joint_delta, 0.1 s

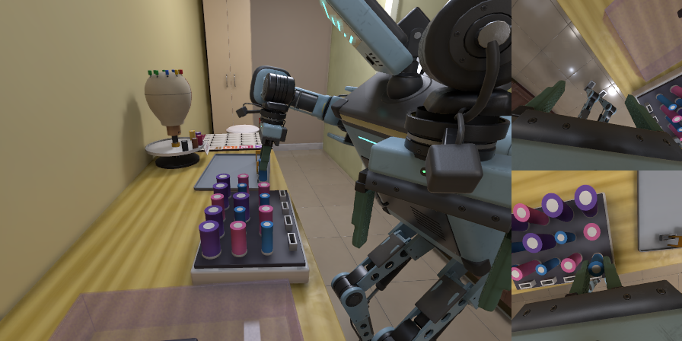R joints 142 43 -89 127 -82 94 -84, 426 -165 152, 20 -4 -98, -21 -98 -1, 24. L joints 19 125 32 119 126 -85 70, 404 331 219, 0 0 -100, 47 -88 0, 110. Torso joints 313. Base. Camera 619 498 414, -23 -90 -38, -97 26 -2

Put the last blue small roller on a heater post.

R490498493503488497504497 L500500500500500500500500 B500500500
